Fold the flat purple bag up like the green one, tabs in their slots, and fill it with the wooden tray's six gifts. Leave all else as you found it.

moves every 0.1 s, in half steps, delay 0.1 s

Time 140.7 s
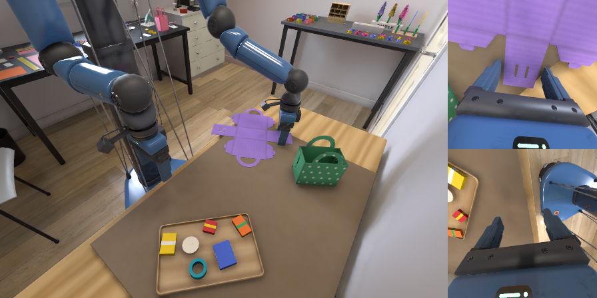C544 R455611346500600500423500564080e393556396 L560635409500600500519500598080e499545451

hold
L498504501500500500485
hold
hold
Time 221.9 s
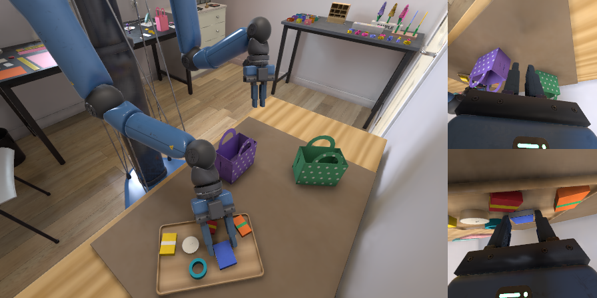C544 R501631300523570433594501533048e419579380 L532599408506591460599500515016e471583472

hold
R500500500500500500497
hold
R498500501500500500497
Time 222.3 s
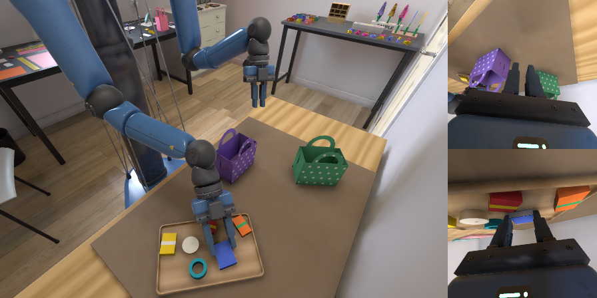C544 R501631300523570433594501533042e419579379 L533599408506591460599500515016e471583472

hold
R498494501
R498470508500500500496
R499444519502498499509
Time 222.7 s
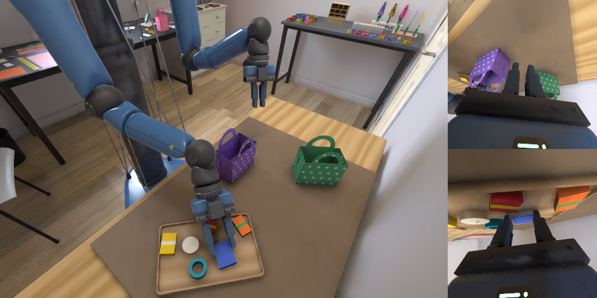C544 R501631300523570433594501534041e419579380 L533599408506591460599500515016e471583472

R502430545505492502500
R504430573508486507500
R509434594509480509500
R513438605512476509500
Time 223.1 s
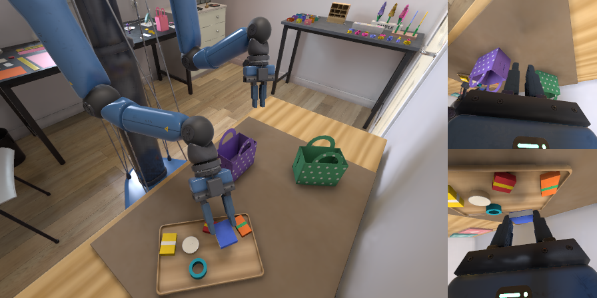C544 R501617310526573437592501539041e415580383 L532599408506591460599500515016e471583472

R516438610515474510500
R514440611517474509500
R514440611515474510500
R514440611515474510500
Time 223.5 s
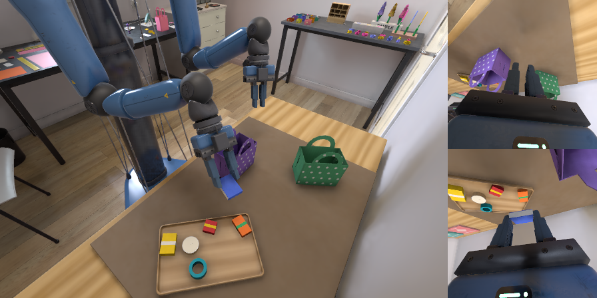C544 R504605330531580448584502554041e414581387 L532599408506591460599500515016e471583472

R514440611515476510500
R512442608515476510500
R511452590512480509500
R509464566510484506500
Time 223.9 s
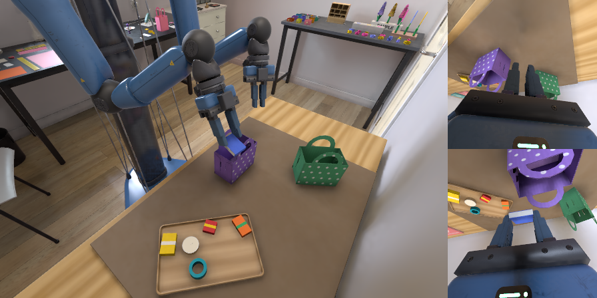C544 R507590357533587465571501571041e419580390 L532599408506591460599500515016e471583472

R503480535
R501492511
hold
hold
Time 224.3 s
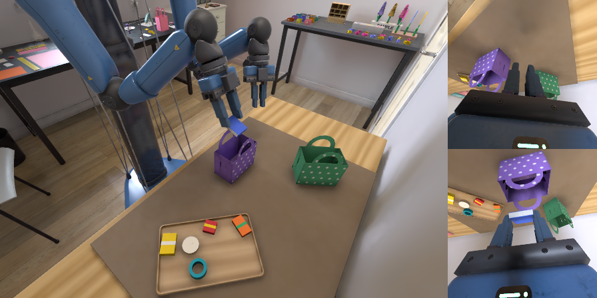C544 R508585366533590471566500575041e423579391 L533599408506591460599500515016e471583472

R500536500509500511500
R499572498517500523500
R501586497521500525500
R502586499524500526500
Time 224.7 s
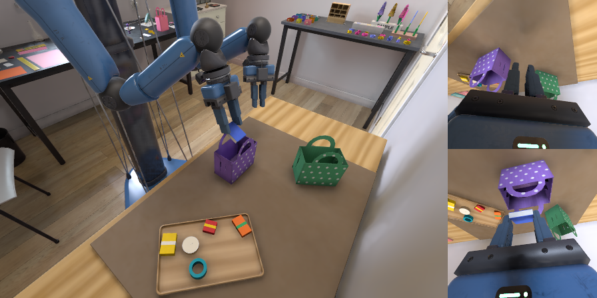C544 R508593366525594477566501575041e424578389 L532599408506591460599500516016e471583472

R501584497524500528500
R501578497524500526500
R503566498517500518500
R503550498510500510500
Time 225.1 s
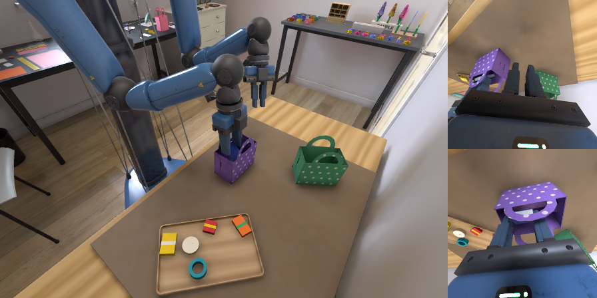C544 R508610366508599492566501575041e430576386 L533599408506591460599500516016e471583472

R502528499506500506500
R500510500504500503510
R500502500500500500508
hold
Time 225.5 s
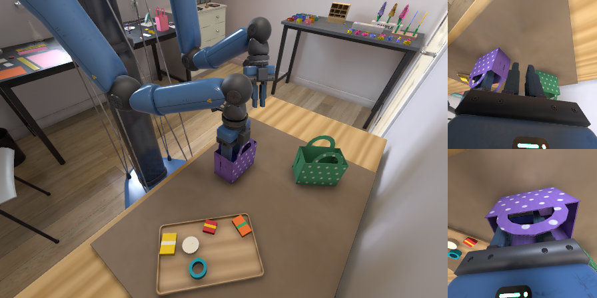C544 R509619365500600500566500575041e432574384 L533599408506591460599500516016e471583472

hold
hold
hold
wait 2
R501466497494500494500
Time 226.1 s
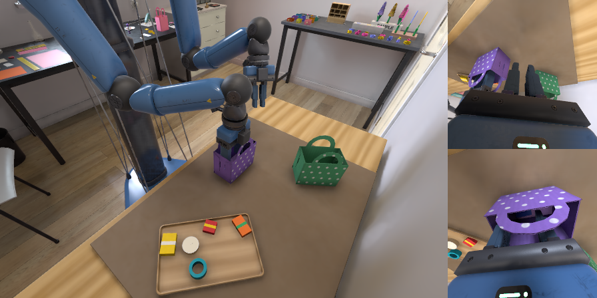C544 R509619365500600500566500575049e432575384 L533599408506591460599500515016e471583472

R504430495487500484500
R507410496480500477500
R505408493475500472500
R502422474476504474500
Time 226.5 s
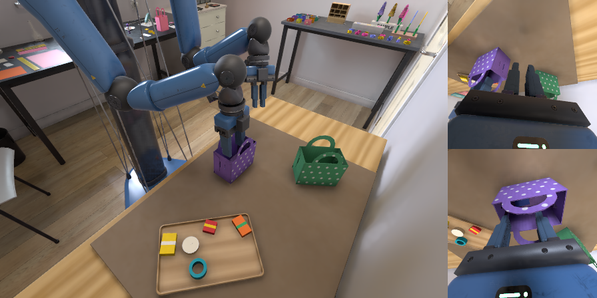C544 R510607364510599491566500575049e430576386 L533599408506591460599500515016e471583472

R501444452479510479497
R499490420486516487500
R498532398494522494500
R497558392499524498497
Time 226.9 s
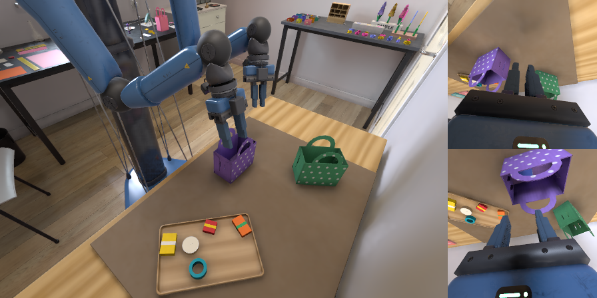C544 R510596354524594475571501571047e427577386 L532599408506591460599500515016e471583472

R495568397499522498500
R496576406496520497497
R494576416496518497500
R496564431497516499497
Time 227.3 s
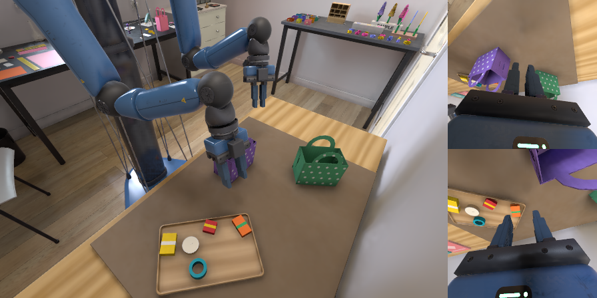C544 R509610331521593470582500558041e426576380 L533599408506591460599500515016e471583472

R498548451499512498500
R499526473
R498508492500502500500
hold
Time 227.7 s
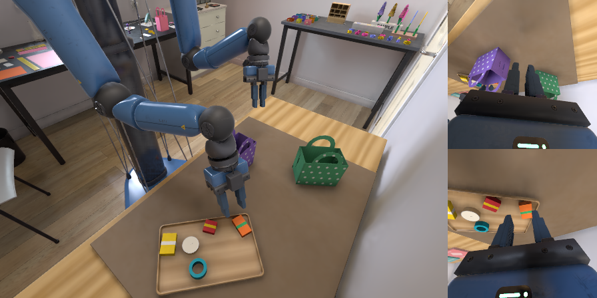C544 R508621320519593468586500550038e427575377 L533599408506591460599500516016e471583472

hold
hold
hold
R513522490
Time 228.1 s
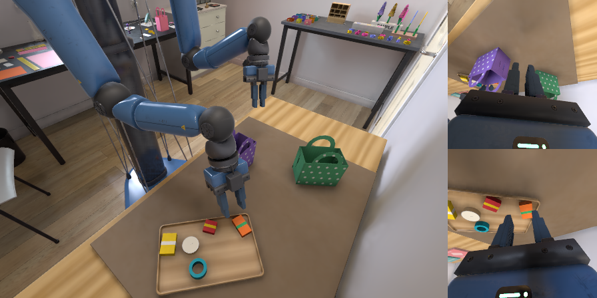C544 R508621320519593468587500550038e427575376 L532599408506591460599500515016e471583472

R524542482500502500500
R521540479
R514530483
R506518490
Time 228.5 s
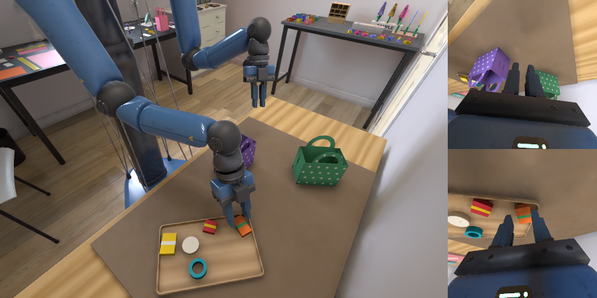C544 R512628317518593468587500549038e431573374 L533599408506591460599500516016e471583472

R500510496
R495504496
R492500493500500500497
R493506495
